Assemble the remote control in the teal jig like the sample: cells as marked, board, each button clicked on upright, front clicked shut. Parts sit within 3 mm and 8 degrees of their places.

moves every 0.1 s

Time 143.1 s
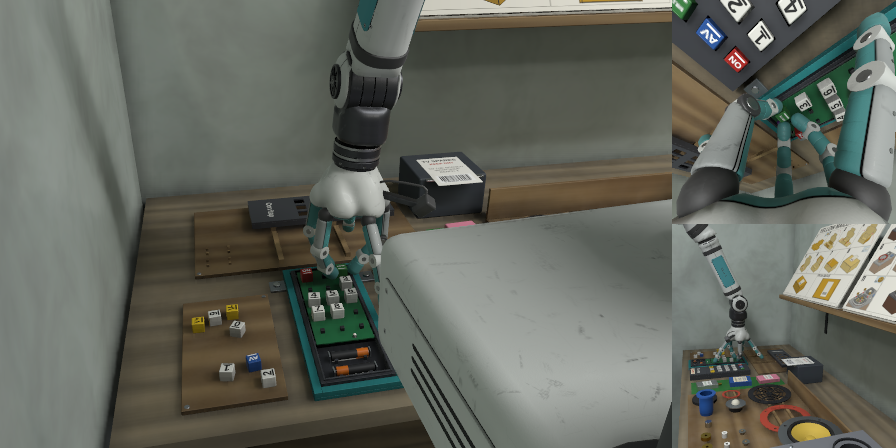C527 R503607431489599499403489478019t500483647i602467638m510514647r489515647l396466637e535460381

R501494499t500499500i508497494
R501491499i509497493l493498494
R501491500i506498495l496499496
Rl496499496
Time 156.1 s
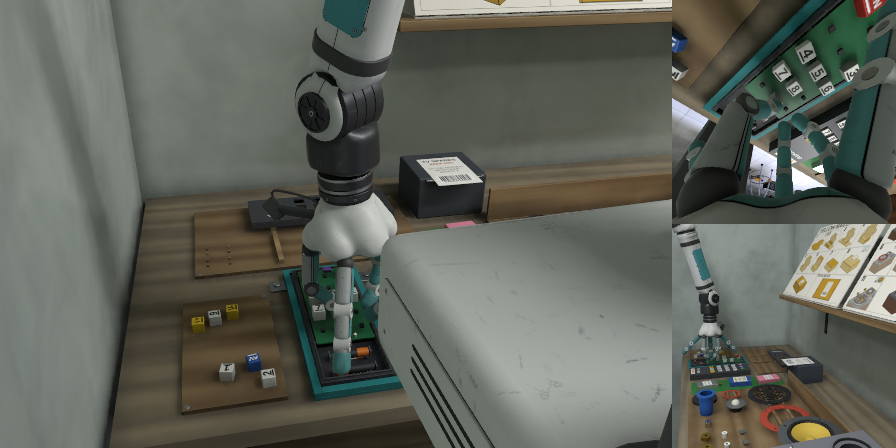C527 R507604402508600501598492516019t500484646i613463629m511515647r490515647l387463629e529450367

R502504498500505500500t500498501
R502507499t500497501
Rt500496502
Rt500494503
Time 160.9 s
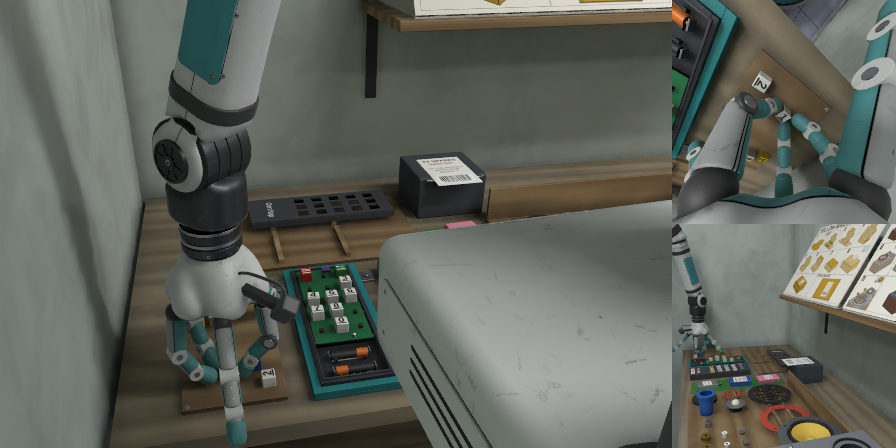C527 R471610383500600500400500505018t500483647i613463629m510514646r490513646l387463629e510457357

Rt500505500m497496500r503496500
Rt500500499m498496500r500500499
Rt500501500m500499500r501499500
Rt500504498i499500501m499498498r502497498l502501502
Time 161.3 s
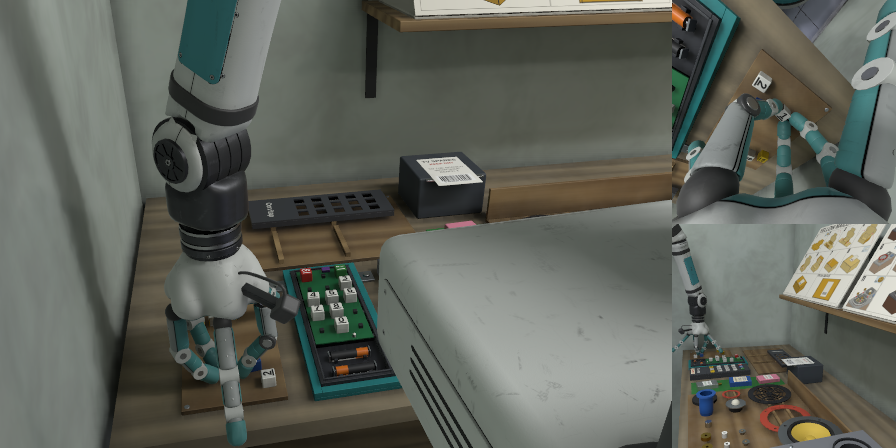C527 R471610383500600500400500505015t500483647i613463629m509512647r491513647l387463629e510457357

Ri497501503l504501504
R501498499i496501503l505502505
R501491500i497501503l505502505
R502484501500502501500i498501502r501497499l502501502
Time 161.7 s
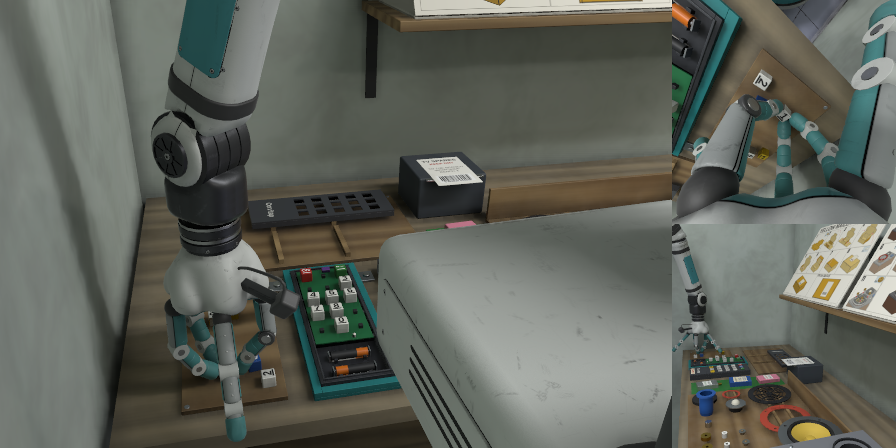C527 R471608383500600500400500505014t500484647i609464632m509512646r492512647l392465634e511456356

R506479508500515501500i496501503
R511479515500530500500i498501501
R513485519500538499500
R513492520500540499500i498501502
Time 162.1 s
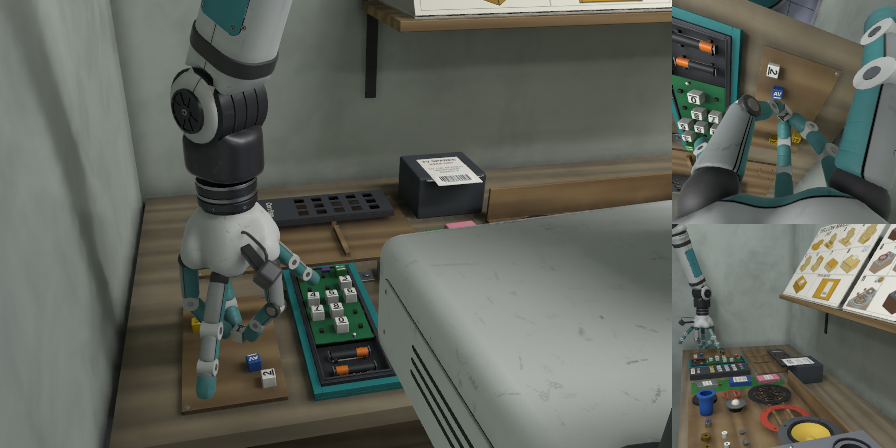C527 R474601388500600500410500543014t500484647i606466635m509512646r492512647l392465634e517451357

R512496519500541500500
R512498518500542500500
R511499517500542500500i499500500m499499500
R511499516501541500500i502499498
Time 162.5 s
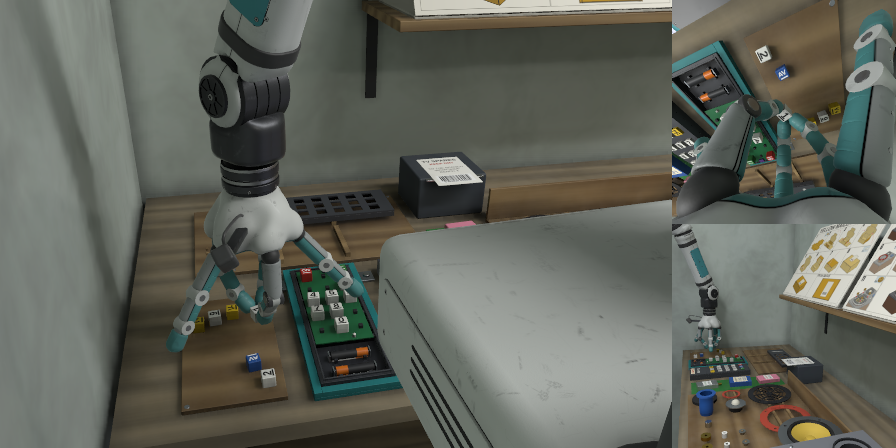C527 R479600397500600499453501588014t500484647i604466637m509512646r492512647l392465634e520451361

R511499516501541500500i501499499
R510499516500542500500i499500501m499498499
R510499516500542500500
R511499516500542500500i499501501
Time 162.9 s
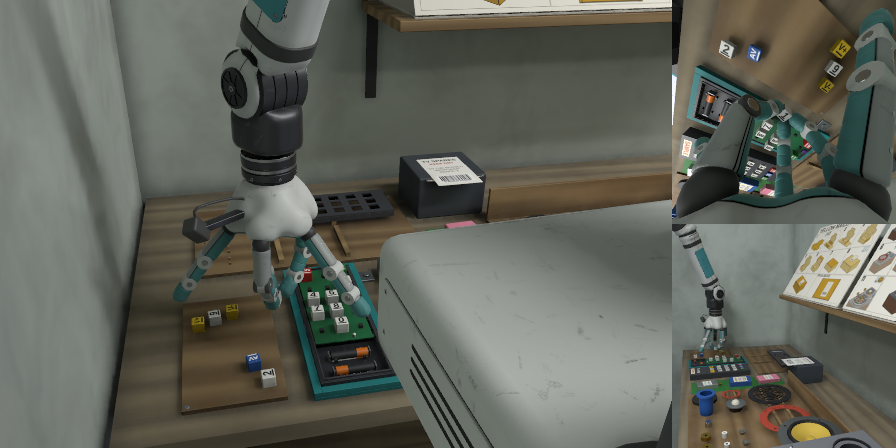C527 R483600406500600500524500597014t500485647i604466637m508512646r491512647l392465634e522452365

R511499516500542500500
R511499516500541500500i501500499
R512499518501541500500
R513500520501542500500
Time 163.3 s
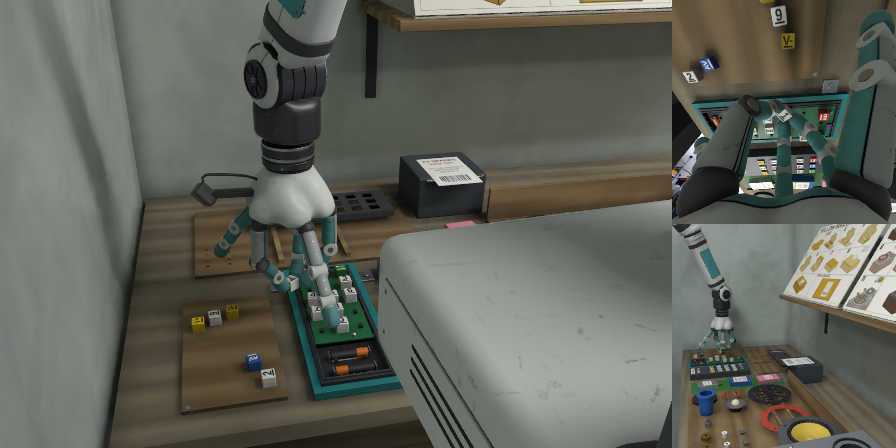C527 R488600414500600500577500564014t500485647i605466636m508512646r491512647l392465634e525453368

R514502521500541500500i499500500
R514505522500537500500
R510508515500524500500
R506510506500512500500
